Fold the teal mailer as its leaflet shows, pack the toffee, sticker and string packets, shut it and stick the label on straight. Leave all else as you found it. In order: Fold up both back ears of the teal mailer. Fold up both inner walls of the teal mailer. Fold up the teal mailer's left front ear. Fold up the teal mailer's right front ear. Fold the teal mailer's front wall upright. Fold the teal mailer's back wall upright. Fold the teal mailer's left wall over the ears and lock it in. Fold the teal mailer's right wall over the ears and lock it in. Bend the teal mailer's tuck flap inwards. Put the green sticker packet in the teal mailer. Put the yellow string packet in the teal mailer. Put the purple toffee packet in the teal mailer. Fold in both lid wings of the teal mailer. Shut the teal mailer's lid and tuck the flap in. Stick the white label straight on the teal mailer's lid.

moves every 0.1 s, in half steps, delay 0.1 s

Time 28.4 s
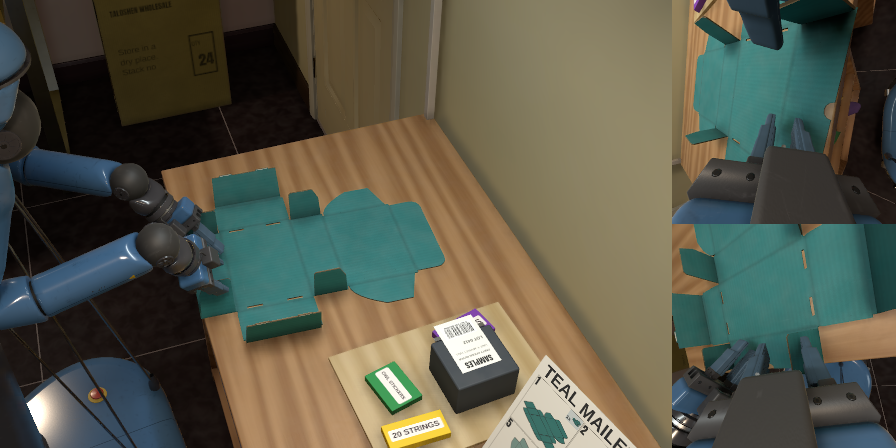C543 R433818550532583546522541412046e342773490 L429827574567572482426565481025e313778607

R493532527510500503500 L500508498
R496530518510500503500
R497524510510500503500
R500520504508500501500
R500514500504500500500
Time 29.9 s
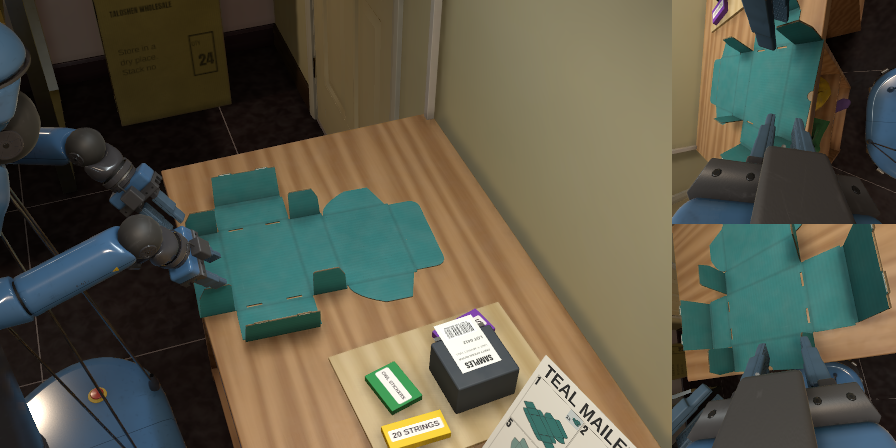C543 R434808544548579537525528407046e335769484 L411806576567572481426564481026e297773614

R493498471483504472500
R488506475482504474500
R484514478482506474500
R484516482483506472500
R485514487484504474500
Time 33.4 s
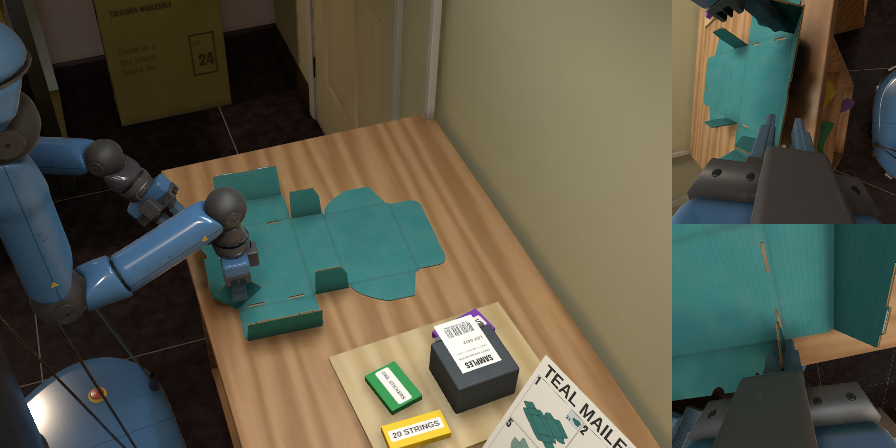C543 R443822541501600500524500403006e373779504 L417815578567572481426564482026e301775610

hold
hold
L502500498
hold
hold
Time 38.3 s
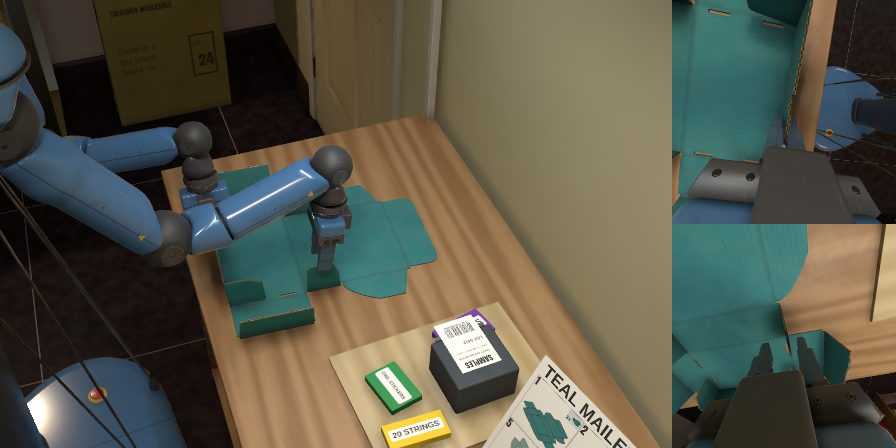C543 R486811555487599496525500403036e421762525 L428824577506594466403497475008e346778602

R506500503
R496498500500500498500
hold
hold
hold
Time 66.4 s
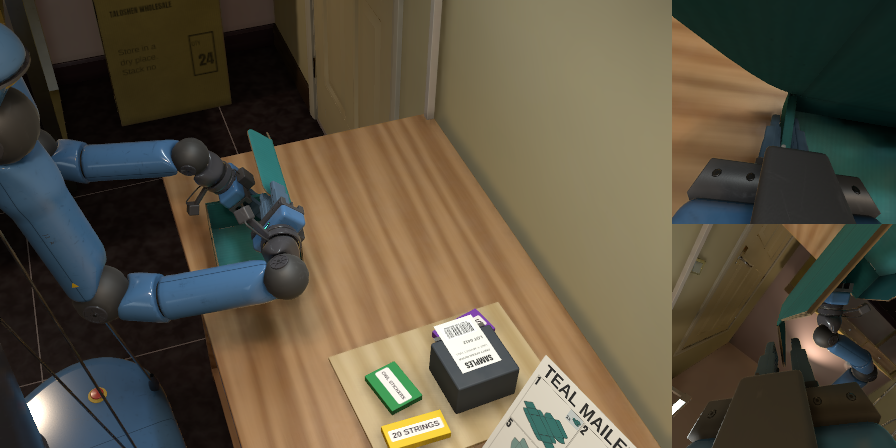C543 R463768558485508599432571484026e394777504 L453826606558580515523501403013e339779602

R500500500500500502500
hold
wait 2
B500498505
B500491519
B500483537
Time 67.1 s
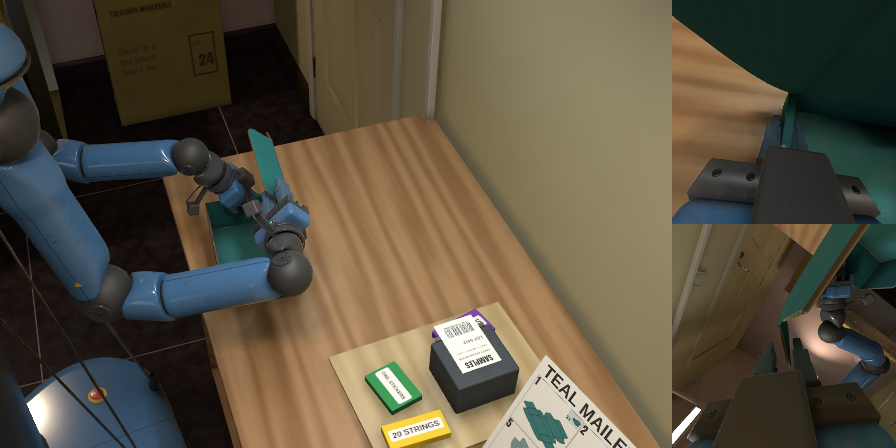C543 R463768559484508598430569483026e395777504 L453826607558580516524501403013e339779601

B501477549
B501475552
B501478546
B500485532
B500494514
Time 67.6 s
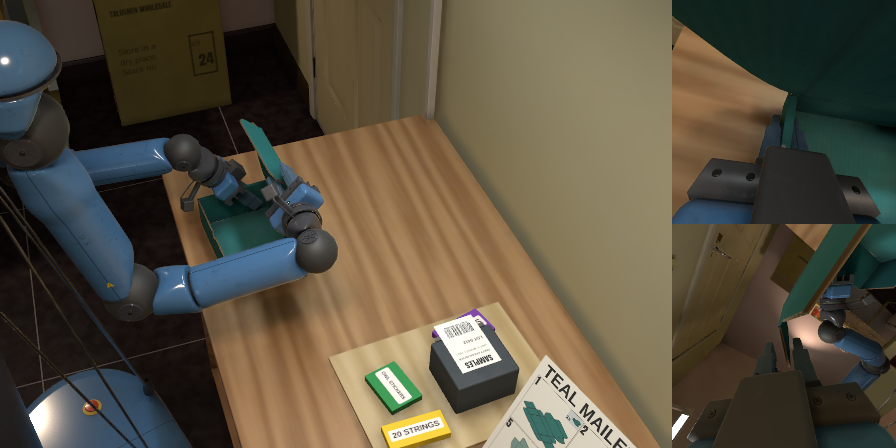C543 R465768571467507594434569471026e407777505 L446826615554580526541502409013e335779591

hold
hold
hold
hold
hold
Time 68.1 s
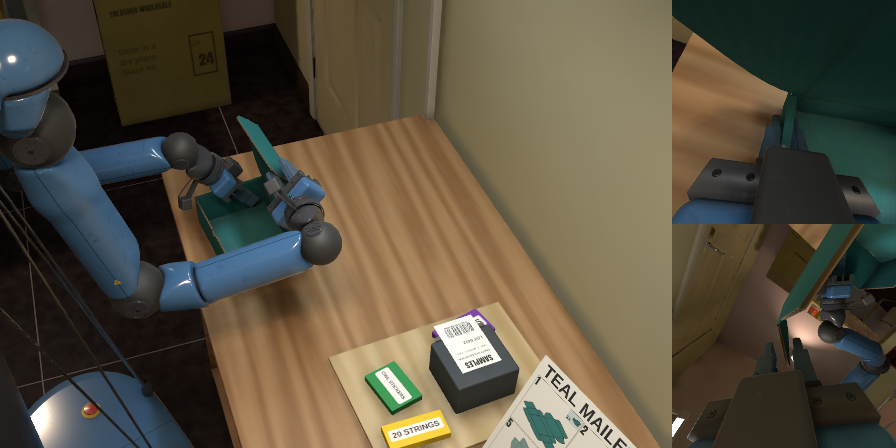C543 R464768573465508594435570470026e407777505 L445826617554580526542501409013e334779591

R511500509500498500500 L507500507500498500500 B500500500
R518500522500496500500 L512500517500494500500
R531500537500492500500 L519502534500490500500
R541500550500488500500 L524502544500488500500
R551500557500488500500 L530500547500486500500
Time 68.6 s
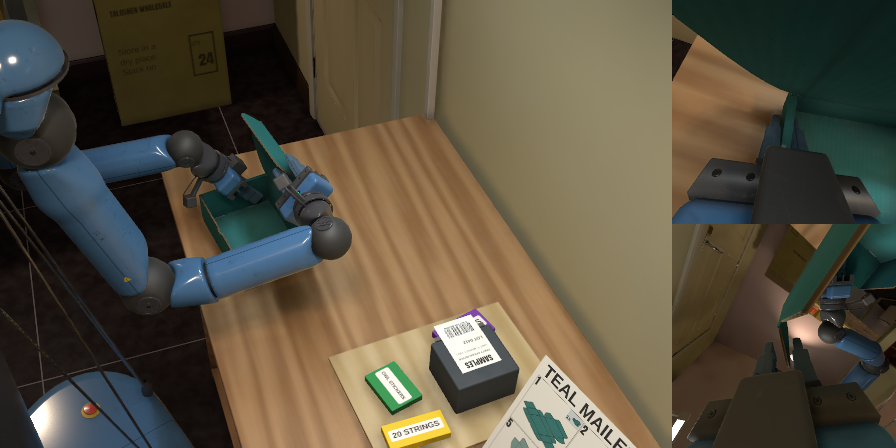C543 R470768579461507592436570467026e418773509 L448826622553580529547501411013e340778592

R553500559500488500500 L531500549500486500500
R549500557500488500500 L529500549502486500500
R543500552498488500500 L526500543502488500500
R532500539498492500500 L519500532502492500500
R522500526500496500500 L512500521502494500500
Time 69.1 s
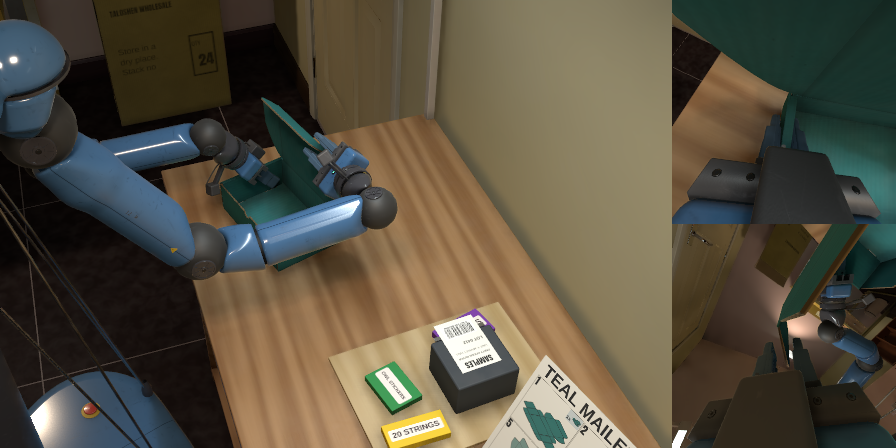C543 R483768594450507586440569460026e438762519 L457826634549580535557501418013e351775596

R511500513500498498500 L505500511
hold
hold
hold
hold
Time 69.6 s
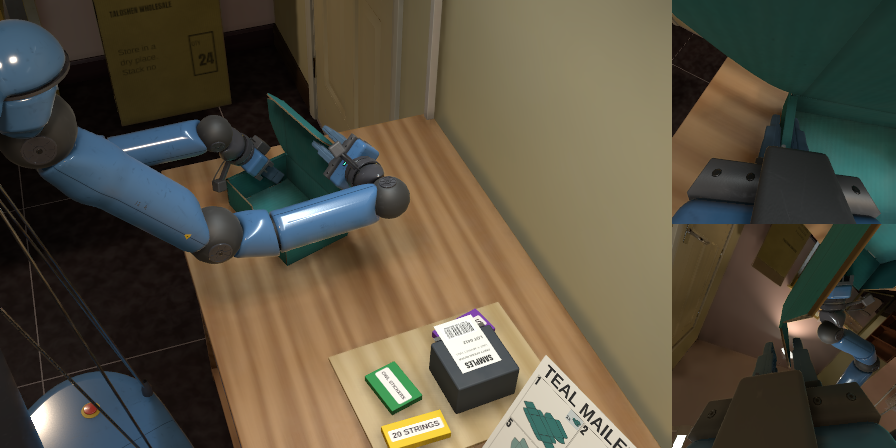C543 R485768596449507585441570459026e440760520 L458826636548580535558501419013e352774596

hold
hold
hold
R500498498
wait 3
R521498470496502500500 L500500502500500500527
R544498438490506495500
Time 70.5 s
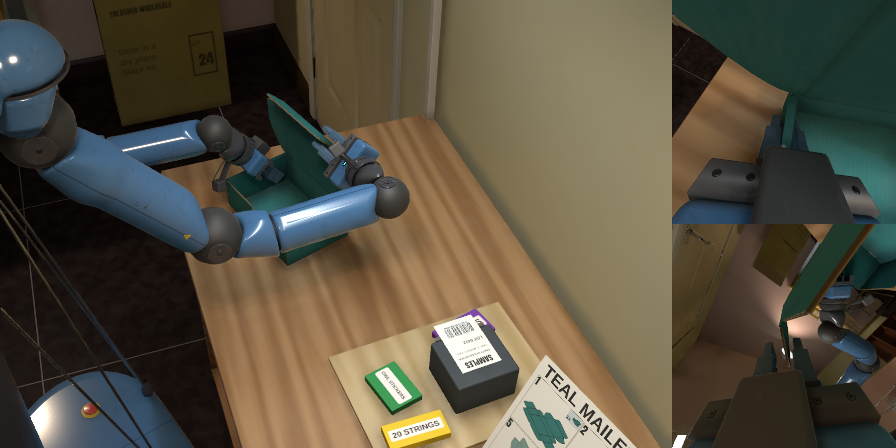C543 R485768596449508585441570458026e441759519 L458826636548580535558501419013e352774596

R549512424473516483500
R544532420454526473540 L500494498
R539550405447532471540 L495464493
R539558391446532473540 L487430491502500500518
R536560381450530479540 L483414492502508500500
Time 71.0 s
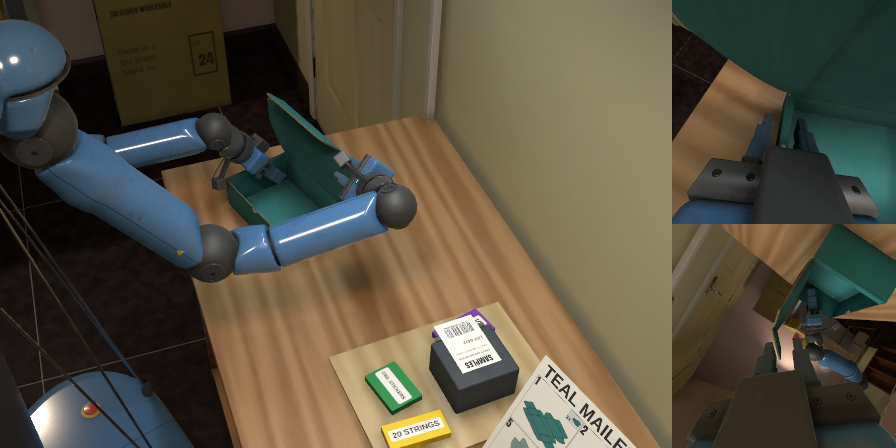C543 R498776572473547584444564447028e436765509 L457821636548580535558501419044e350775596

R534560377452528481540 L480414500500522500500
R534558377453526483533 L469424525500540502500
R532554377453526485500 L463434553500556504500
R530550374453526487500 L470440565499564506500
R530548372453524489500 L484442563499568506500
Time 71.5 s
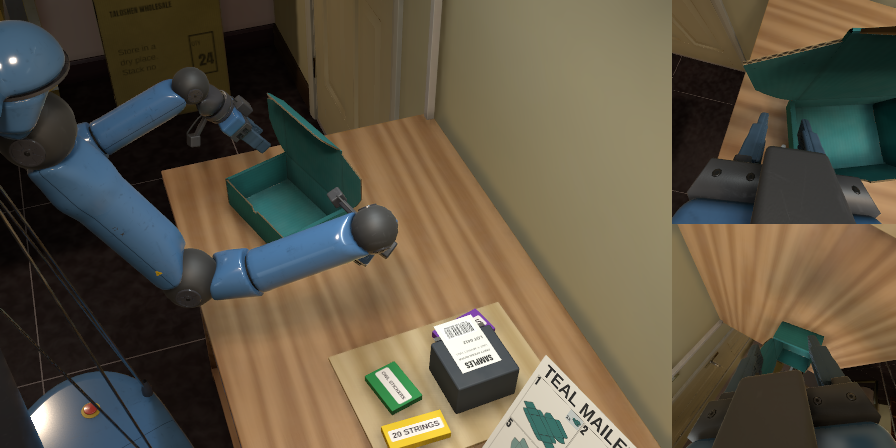C543 R507792537503582557437546437074e429769502 L449800642556581517526502404044e348775602

R531548368449524489500 L506446541499568506500
R531548368445526489500 L524454518499566506500
R530546372441526490500 L524468502498556504500
R526544380437526490500 L515482493498542504500
R519542403433526489500 L507492495500522502500
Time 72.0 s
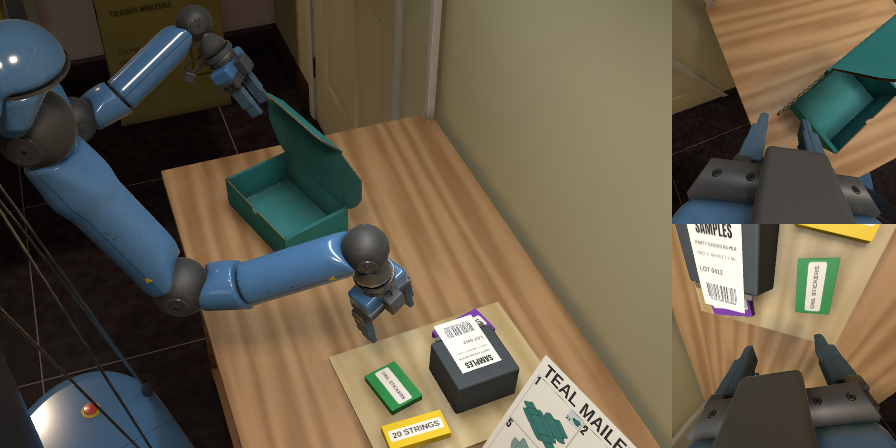C543 R516805501520598507425520437083e426770500 L452788649552584482468500405044e361766617

R511540431436522492500
R505538464456514496500 L498500500500500500500
R501534490478506498500
R502522500
hold
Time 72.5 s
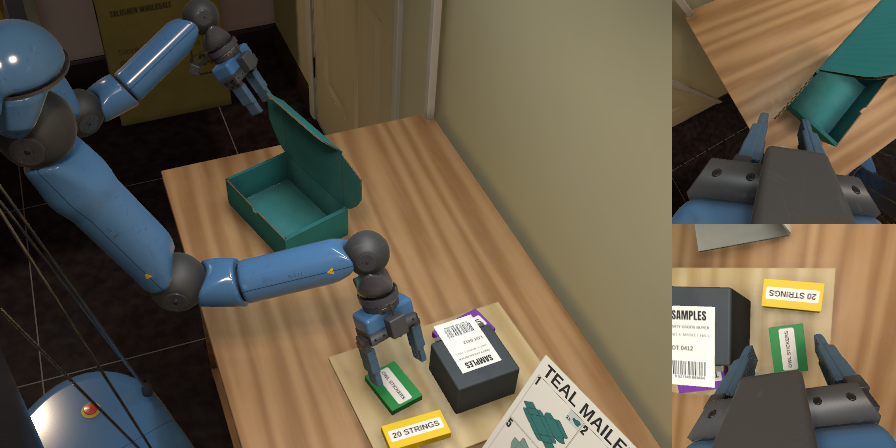C543 R517815488523591465417500445083e425771504 L452787649550584479462500408044e362766617

hold
hold
hold
hold
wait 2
R498500500
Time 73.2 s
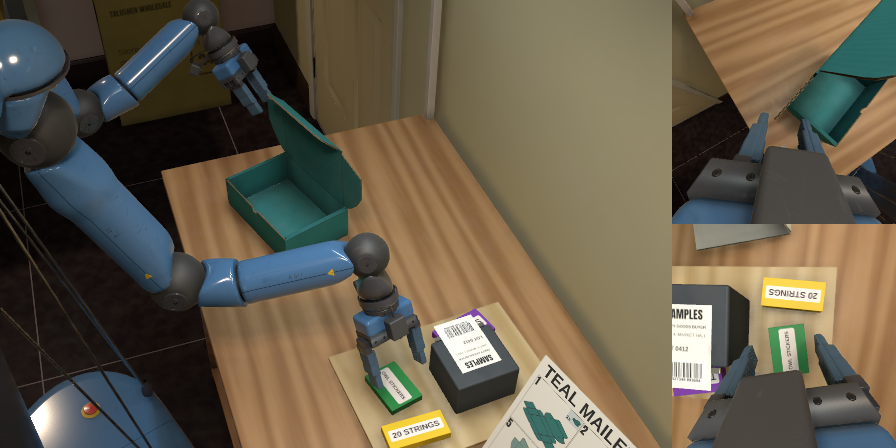C543 R518815488523591465417500445083e425771504 L452787649550584479462500407044e362766617

hold
hold
hold
R500524500498506500500
R498548498498510500500
R498556498500506500500
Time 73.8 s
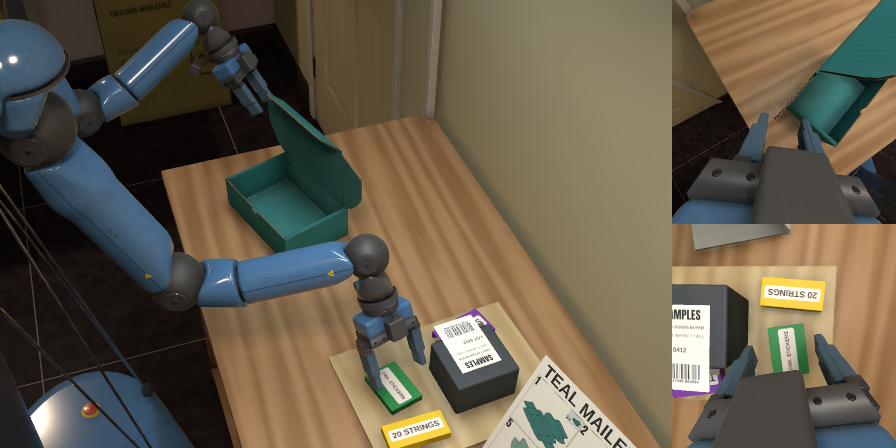C543 R517819488522591464415499447083e425771504 L452787649550584479462500407044e362766617

R498552500500504498500
R498532500
R498510500500500500500 L498498500
hold
R500498500500500500479
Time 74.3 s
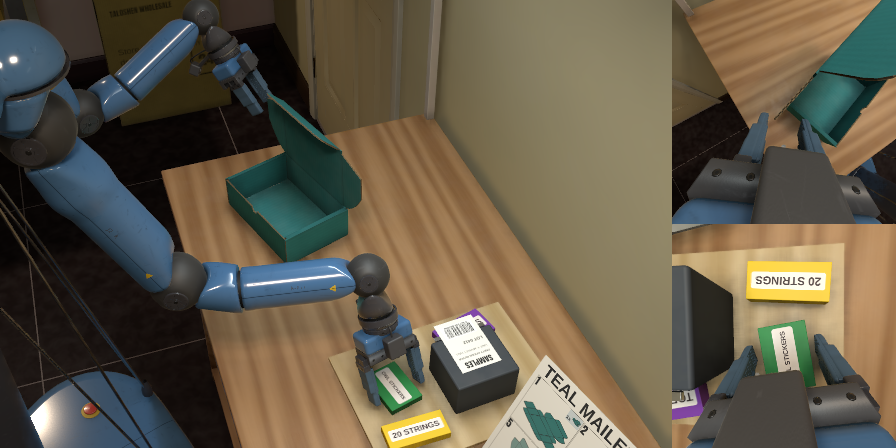C543 R517828488521590463414500449083e425771504 L452787649550584479462500407044e362766617

hold
L500500500
hold
hold
R498498500500500500496
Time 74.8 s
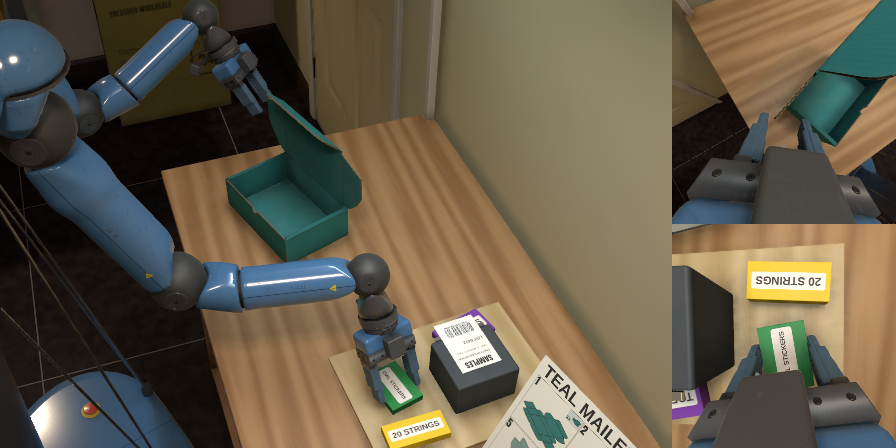C543 R517828488522590463414500449064e425771504 L452787649550584479462500407044e362766617

R498496500
R500480500
R500462500
R500454500
R500458500
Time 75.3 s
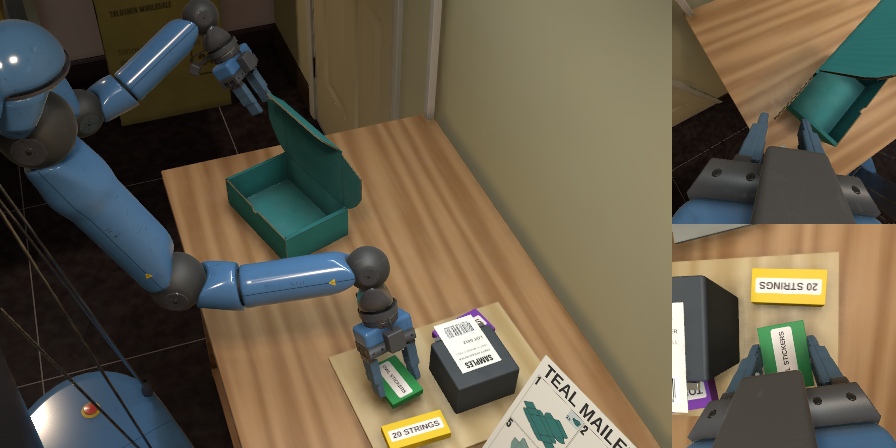C543 R517821488522590463414500449063e425771504 L452787649550584479462500407044e362766617

R500474498
hold
R500498500
hold
R500496504500496500500
R494474524500476498500
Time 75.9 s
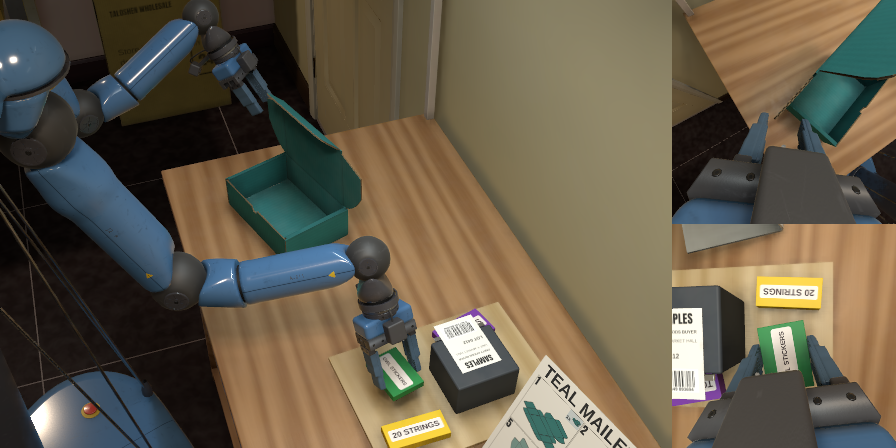C543 R517818488522590463414500449063e425771504 L452787649550584479462500407044e362766617

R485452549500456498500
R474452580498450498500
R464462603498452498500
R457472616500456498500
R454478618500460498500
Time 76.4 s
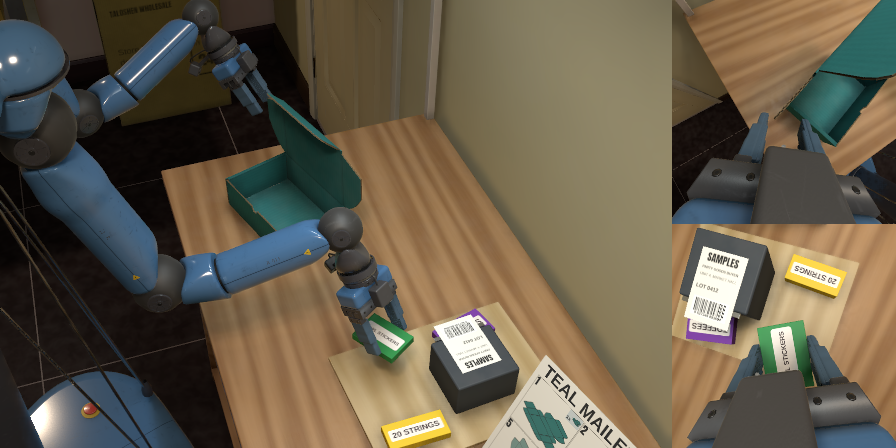C543 R511807508536590474441501419063e412775508 L452787649550584479462500407044e362766617

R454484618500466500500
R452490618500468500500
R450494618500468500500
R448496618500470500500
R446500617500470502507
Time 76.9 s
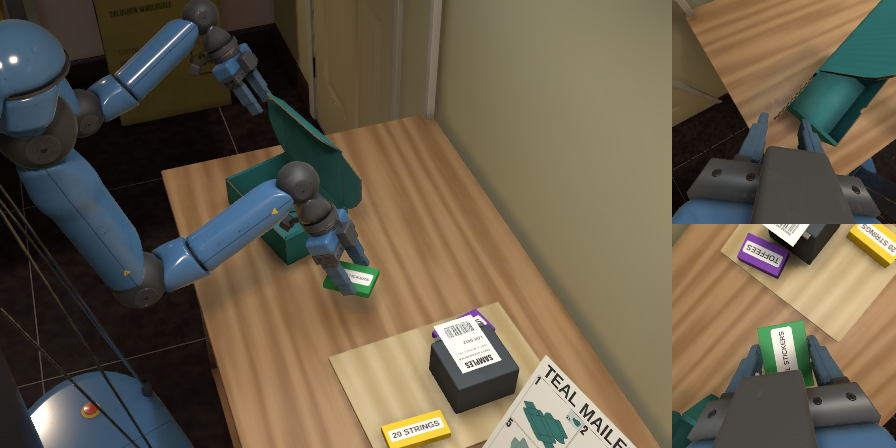C543 R498804541544589487471500404064e405777512 L452787649550584479462500407044e362766617

R446502617500470502507
R446504617500472500500
R444508617500472500500
R444512617500470502500
R445514615500468502500
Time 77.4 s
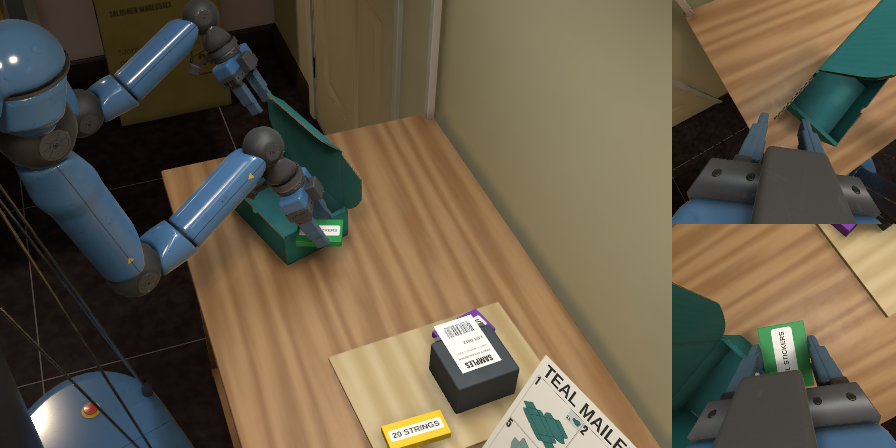C543 R483805573546589498498499400064e403776520 L452787649550584479462500407044e362766617

R442518617500466502500
R440522617502464502500
R441528613502460502500
R443536607500456504500
R455546588500452504500
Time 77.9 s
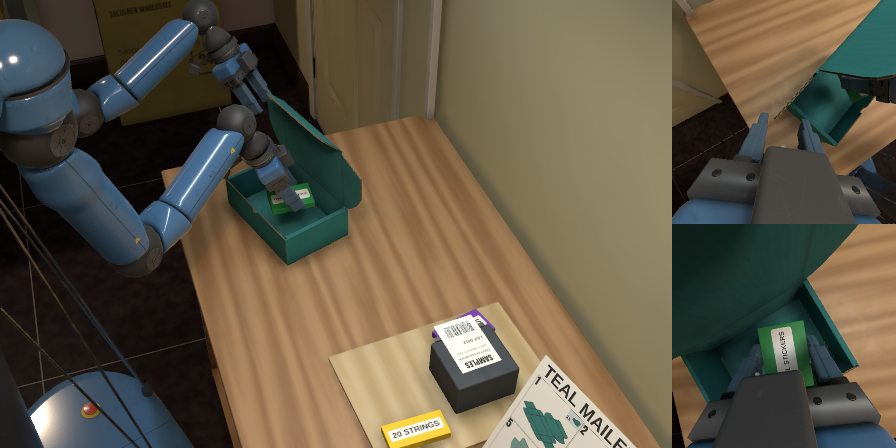C543 R467811604542590513533499406064e403773530 L452787649550584479462500407044e362766617

R470554561502452504500
R485556533502470502500
R499554512
R504546502
R504534500500500500513
